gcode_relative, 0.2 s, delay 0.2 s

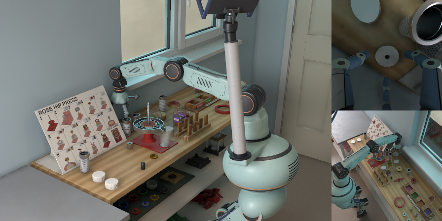R 669 70 56, -1 -1 -100, -16 99 -1, 89, tips 0 -52 147, 45 26 147, -46 26 147. Base. Camera -837 1727 1041, 54 -74 -39, -81 -59 1

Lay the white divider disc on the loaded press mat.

G91 G1 X0.0 Y-0.4 Z-0.5 A0.0 B0.0 C0.0 S89.5
